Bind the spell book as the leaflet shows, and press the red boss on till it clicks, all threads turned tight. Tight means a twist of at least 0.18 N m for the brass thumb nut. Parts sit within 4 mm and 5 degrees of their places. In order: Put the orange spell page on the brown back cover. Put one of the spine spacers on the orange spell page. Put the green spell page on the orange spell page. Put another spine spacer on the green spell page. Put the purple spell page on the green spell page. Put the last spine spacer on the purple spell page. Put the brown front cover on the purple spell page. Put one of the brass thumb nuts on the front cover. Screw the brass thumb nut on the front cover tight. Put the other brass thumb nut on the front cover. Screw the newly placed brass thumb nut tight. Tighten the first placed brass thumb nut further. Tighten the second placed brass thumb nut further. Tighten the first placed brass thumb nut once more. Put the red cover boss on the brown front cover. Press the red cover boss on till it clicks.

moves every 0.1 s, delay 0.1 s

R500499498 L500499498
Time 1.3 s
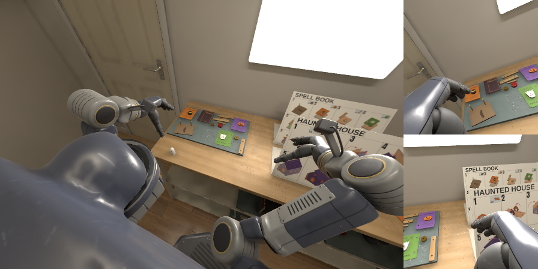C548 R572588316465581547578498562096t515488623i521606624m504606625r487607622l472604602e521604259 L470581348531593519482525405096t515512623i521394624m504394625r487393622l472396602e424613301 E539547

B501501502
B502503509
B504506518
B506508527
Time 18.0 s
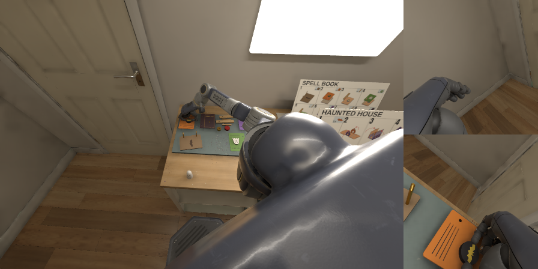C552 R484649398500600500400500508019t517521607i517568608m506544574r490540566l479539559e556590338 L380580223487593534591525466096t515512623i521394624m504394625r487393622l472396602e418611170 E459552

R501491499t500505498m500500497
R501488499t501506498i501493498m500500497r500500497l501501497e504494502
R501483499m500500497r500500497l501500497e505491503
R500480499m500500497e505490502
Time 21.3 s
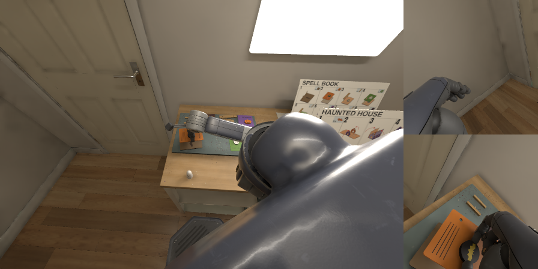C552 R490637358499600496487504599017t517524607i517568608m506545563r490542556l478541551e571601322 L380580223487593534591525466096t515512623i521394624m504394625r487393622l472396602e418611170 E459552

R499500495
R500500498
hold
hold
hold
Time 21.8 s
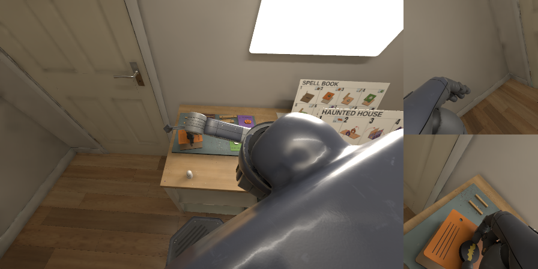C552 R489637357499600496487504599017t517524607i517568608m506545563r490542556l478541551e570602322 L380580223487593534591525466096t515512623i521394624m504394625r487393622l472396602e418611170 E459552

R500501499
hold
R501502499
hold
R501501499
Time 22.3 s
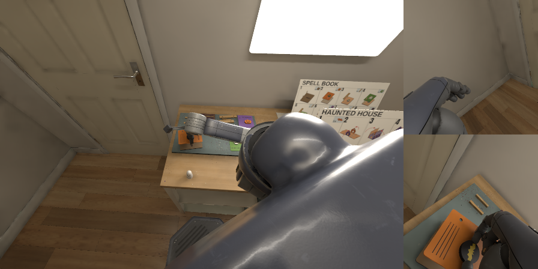C552 R489638357499600496487504599017t517524607i517568608m506545563r490542556l478541551e570602322 L380580223487593534591525466096t515512623i521394624m504394625r487393622l472396602e418611170 E459552

R500501499
hold
R501501500
hold
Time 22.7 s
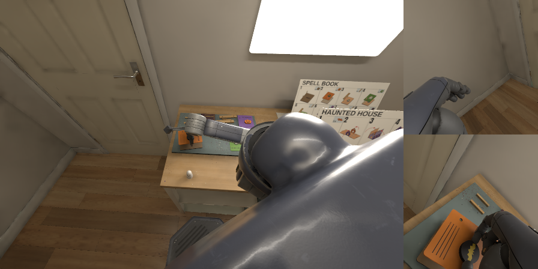C552 R489638357499600496487504599017t517524607i517568608m506545563r490542556l478541551e570602322 L380580223487593534591525466096t515512623i521394624m504394625r487393622l472396602e418611170 E459552

R501500499
R501500499
R501501499500499500500
R500501500500500500500
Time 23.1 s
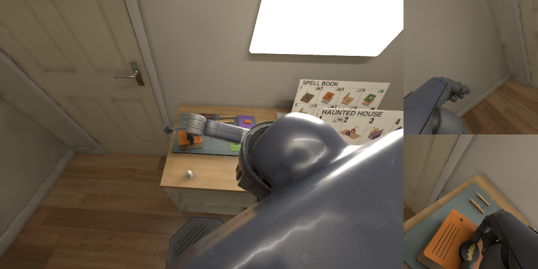C552 R489639357499600496487504599017t517524607i517568608m506545563r490542556l478541551e570602321 L380580223487593534591525466096t515512623i521394624m504394625r487393622l472396602e418611170 E459552

R500500500500502500500
R500500499
R501500499501500500500
R501501500
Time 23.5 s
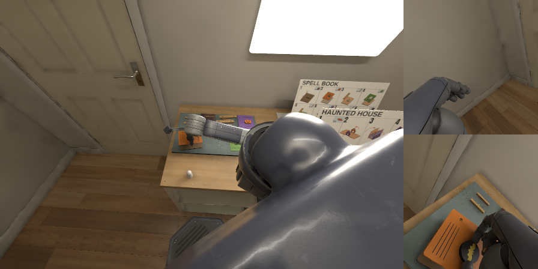C552 R489639357499600496488504599017t517524607i517568608m506545563r490542556l478541551e570603321 L380580223487593534591525466096t515512623i521394624m504394625r487393622l472396602e418611170 E459552

R501501500500499500500
hold
hold
R501504499e502499500
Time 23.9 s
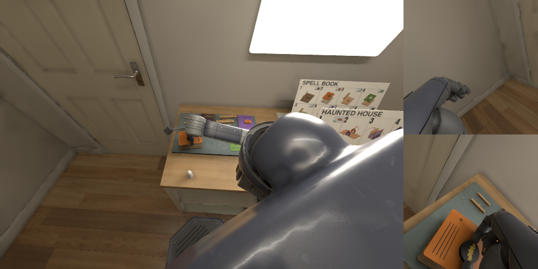C552 R489640357499600496487504599017t517524607i517568608m506545563r490542556l478541551e570603321 L380580223487593534591525466096t515512623i521394624m504394625r487393622l472396602e418611170 E459552

R501508499e502500499
R501509500
R501510499
R500510499
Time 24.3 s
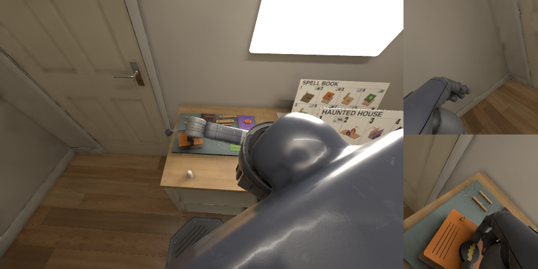C552 R489643357499600496487503599017t517524607i517568608m506545563r490542556l478541551e571603320 L380580223487593534591525466096t515512623i521394624m504394625r487393622l472396602e418611170 E459552

R500510500
R501510499
R501509499
R501507500
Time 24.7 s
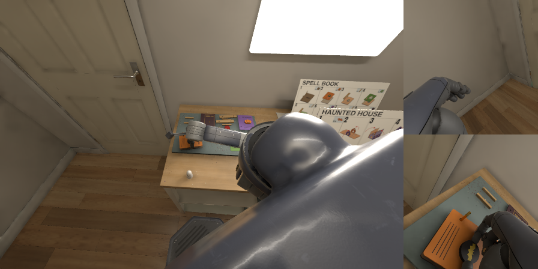C552 R489648357499600496487504599017t517524607i517568608m506545563r490542556l478541551e571605318 L380580223487593534591525466096t515512623i521394624m504394625r487393622l472396602e418611170 E459552

R501505500
hold
R500500499
hold
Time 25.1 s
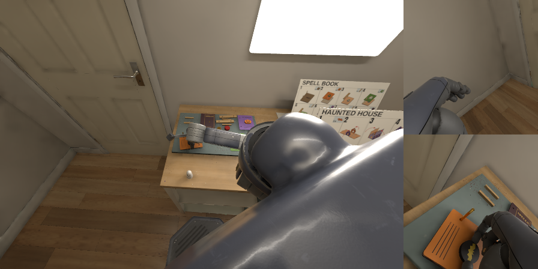C552 R489650357499600496487503599017t517524607i517568608m506545563r490542556l478541551e571605318 L380580223487593534591525466096t515512623i521394624m504394625r487393622l472396602e418611170 E459552

hold
Ri501494498r500501500
Rt500501499i501498499
Rt500499500i500501500r500499500
Rt500497500i500502500r500499500
Rt499496501i499503500
Rt499495501i499504500
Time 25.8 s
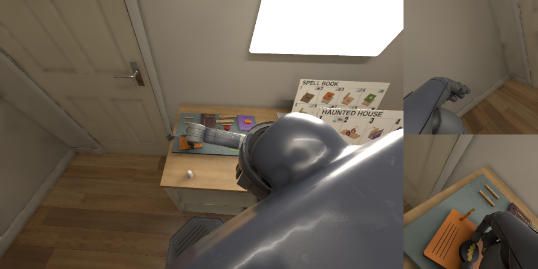C552 R489650357499600496487503599020t517522607i517570608m506545563r490542556l478541551e571605318 L380580223487593534591525466096t515512623i521394624m504394625r487393622l472396602e418611170 E459552

Rt499495500i499506500m500499505r500499504l500500503
Rm500498507l500499503
Rt500499499m500499509r500499507l501498506
Rm500500506
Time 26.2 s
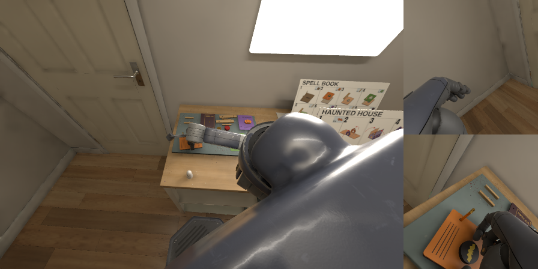C552 R489650357499600496487503599027t516517607i516576608m506543568r490541560l478541554e571605318 L380580223487593534591525466096t515512623i521394624m504394625r487393622l472396602e418611170 E459552

Rm500501504r500500504l500500503
Rr500500502l500500502
Rr500500502l500500502
Rm500500501
hold
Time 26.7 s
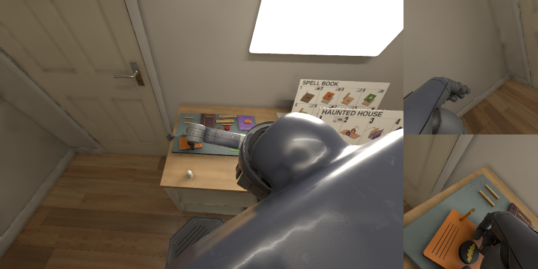C552 R489650357499600496487503599027t516517607i516576608m506544574r490540566l479539559e571605318 L380580223487593534591525466096t515512623i521394624m504394625r487393622l472396602e418611170 E459552

R501499500
R501496500
R501490499
R500479499e499493508
R501470499e498490512
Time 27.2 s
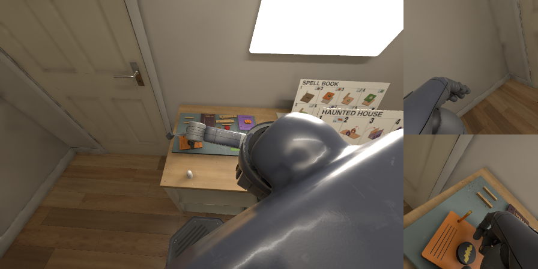C552 R489645357499600496487503599027t516517607i516576608m506544574r490540566l479539559e571604319 L380580223487593534591525466096t515512623i521394624m504394625r487393622l472396602e418611170 E459552

R501466499e497490513
R500468499e496491512
R500480500
hold
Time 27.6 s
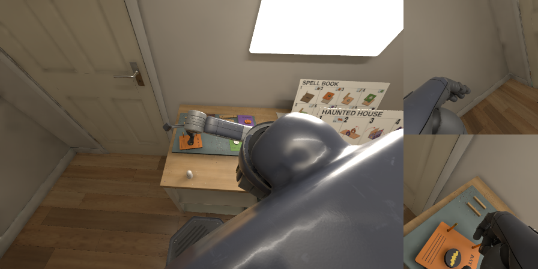C552 R489633357499600496487503599027t516517607i516576608m506544574r490540566l479539559e569600324 L380580223487593534591525466096t515512623i521394624m504394625r487393622l472396602e418611170 E459552

hold
R501500499
R502499499501501500500t501504500i501495500
R511497497506507501500t501505500
R521495495511514501500i501495500
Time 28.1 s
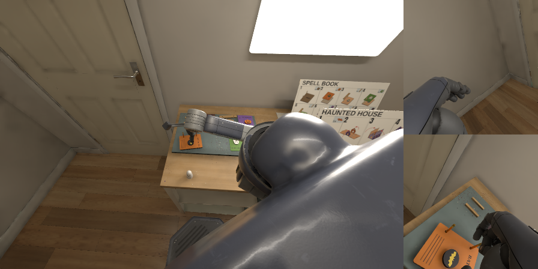C552 R491632357499600500492500600023t517520607i517573608m506544574r490540566l479539559e570601323 L380580223487593534591525466096t515512623i521394624m504394625r487393622l472396602e418611170 E459552

R532495493516520502500t500503500i500497500e514507482
R540496492521523503500e519505477
R546497491521525505500e523504472
R549498491520527508500t499498499i500498499e524501470
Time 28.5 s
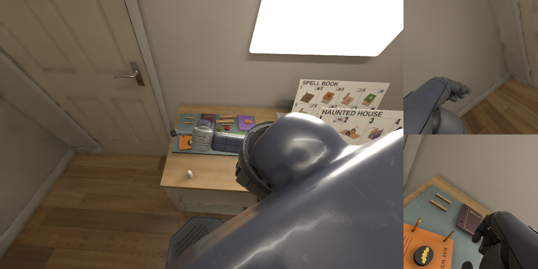C552 R507630355499596528525473593018t517523607i517570608m506544574r490540566l479539559e578603312 L380580223487593534591525466096t515512623i521394624m504394625r487393622l472396602e417611170 E459552

R553500491517528511500t500501499i501496498m500500498r500500499l500500499e527495468
R557501491512529512500t500499500i500499500m500499500r499500500l500500501e529484476
R560503491506530514500t500503500i500498500m500500499r500500499l500500499e530471485
R562505493501530514500t500501501i499502501m500500501r500500501l500500501e531463487
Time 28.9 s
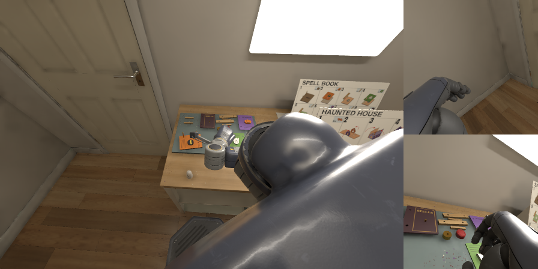C552 R531630351499588547566465566017t517523606i517568607m506543574r490540565l478539559e591596302 L380580223487593534591525466096t515512623i521394624m504394625r487393622l472396602e417611170 E459552

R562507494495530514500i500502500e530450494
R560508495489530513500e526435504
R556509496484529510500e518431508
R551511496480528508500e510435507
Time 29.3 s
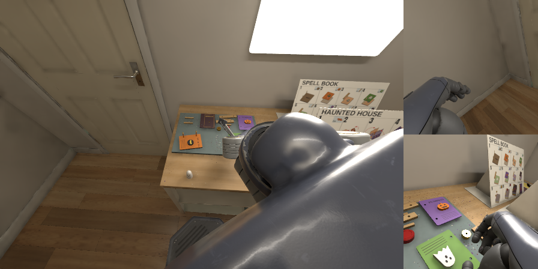C552 R557634348500594535594487533017t517524607i517570607m506543574r490540566l478539560e602570301 L380580223487593534591525466096t515512623i521394624m504394625r487393622l472396602e417611170 E459552

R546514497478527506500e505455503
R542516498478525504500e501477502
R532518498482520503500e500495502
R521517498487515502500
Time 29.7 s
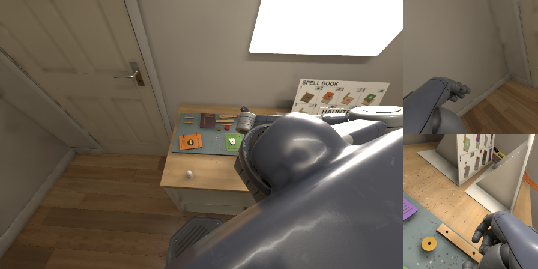C552 R575641346500600506600500498017t517524607i517570607m506544574r490540566l478539560e603558301 L380580223487593534591525466096t515512623i521394624m504394625r487393622l472396602e417611170 E459552

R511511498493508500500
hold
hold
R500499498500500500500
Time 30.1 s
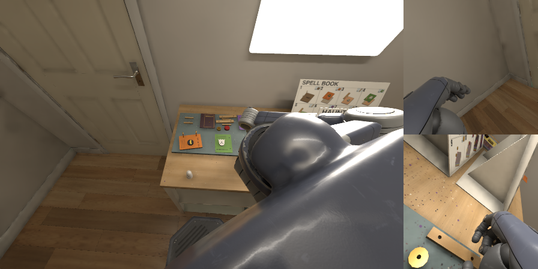C552 R577644345500600500600500491017t517524607i517570607m506544574r490540566l478539560e602560302 L380580223487593534591525466096t515512623i521394624m504394625r487393622l472396602e417611170 E459552

hold
R501501499
R504505498
R506510497
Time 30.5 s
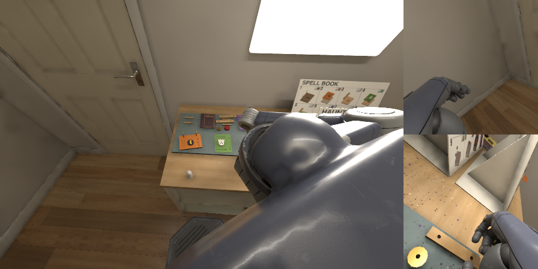C552 R578645344500600500600500491017t517524607i517570607m506544574r490540566l478539560e603560302 L380580223487593534591525466096t515512623i521394624m504394625r487393622l472396602e417611170 E459552

R504512497500499500500
R501512498
R500511499
R500509500e498503504
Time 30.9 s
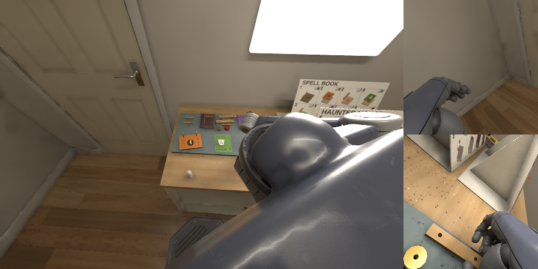C552 R579651344500600500600500492017t517524607i517570607m506544574r490540566l478539560e603563301 L380580223487593534591525466096t515512623i521394624m504394625r487393622l472396602e417611170 E459552

R500506500
R500504499
R500502499
R500501499
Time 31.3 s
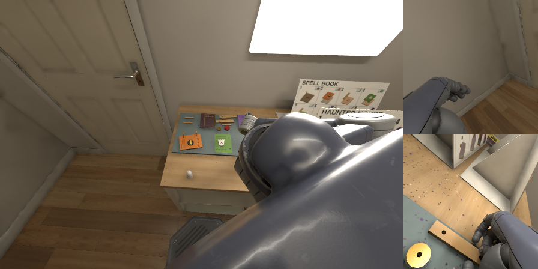C552 R579653344500600500600500492017t517524606i517570607m506544574r490540566l478539560e602564302 L380580223487593534591525466096t515512623i521394624m504394625r487393622l472396602e417611170 E459552

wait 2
Rt501502500i500498500
Rt501505500i500495500
Ri500498500
Ri500501500
hold
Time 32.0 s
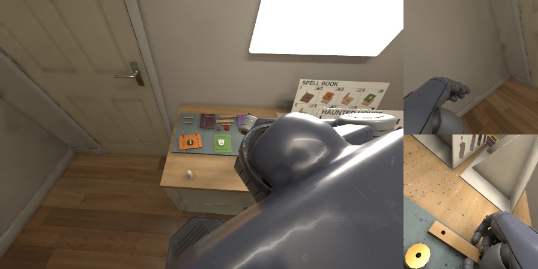C552 R579653344500600500600500492012t517528606i517568608m506544574r490540566l478539560e602564302 L380580223487593534591525466096t515512623i521394624m504394625r487393622l472396602e417611170 E459552

Ri500501500
Rt500497500i500499500
Rt500499500i501496499m500500499r500500498l501500499
Rt500502499i501494498m500500497r500500497l501500497
hold
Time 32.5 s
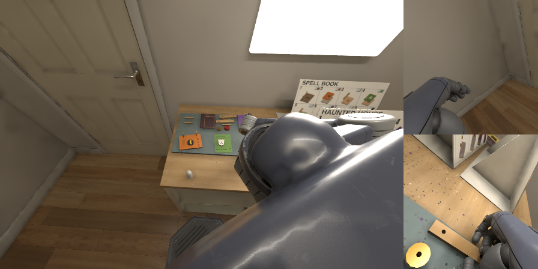C552 R579653344500600500600500492012t517528606i517568608m506544574r490540565l479539559e602564302 L380580223487593534591525466096t515512623i521394624m504394625r487393622l472396602e417611170 E459552

Rm500500497r500500497
Rt500502500i500495499m500500497r500500497l501500498
Rm500500497l501501498
Rm500500497r500500497l501500498
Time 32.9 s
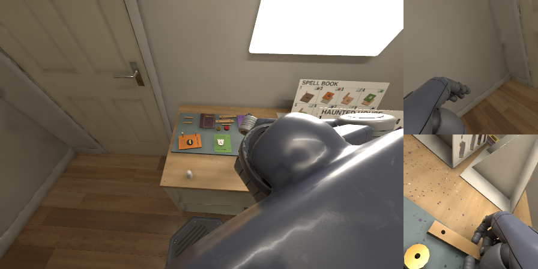C552 R579653344500600500600500492008t517531605i517566607m506544569r490540562l479539556e602564302 L380580223487593534591525466096t515512623i521394624m504394625r487393622l472396602e417611170 E459552

R499498500t501502500i501495499m500500497r500500497l500500498
R499495500m500500497l500500498
R500492500t500502499i501495498m500500497r500501497l500500498
R501489499t500503499m500500497l500501498
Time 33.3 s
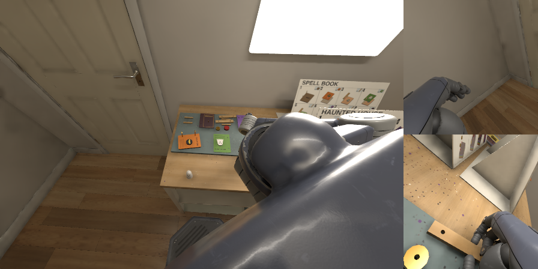C552 R579652344500600500600500492007t518532606i518564607m506544566r490540559l479540553e602563302 L380580223487593534591525466096t515512623i521394624m504394625r487393622l472396602e417611170 E459552

R500483499t500504499m500501498
R500477499m500501498r499501499l500501499e501481500
R500474499i501496499l500501499e501475499
R500474500r500501499e500476499
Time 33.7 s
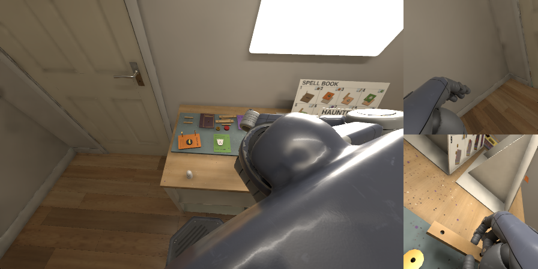C552 R579644344500600500600500492007t518532606i518564607m506545563r490541557l479541552e603556301 L380580223487593534591525466096t515512623i521394624m504394625r487393622l472396602e417611170 E459552

R500483499e500483499
R500493499e500491500
Rt500504498i500495498r499502499
hold
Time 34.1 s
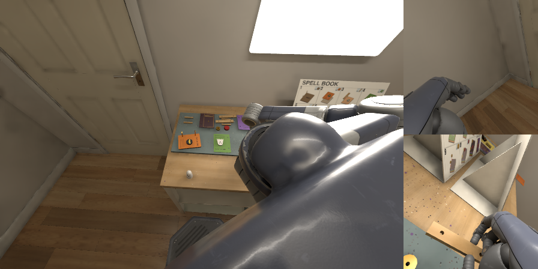C552 R579637344500600500600500492006t518532606i518564608m506545563r490542556l478541551e603551301 L380580223487593534591525466096t515512623i521394624m504394625r487393622l472396602e417611170 E459552

hold
hold
R489498502500493500500
R476497506500485500500
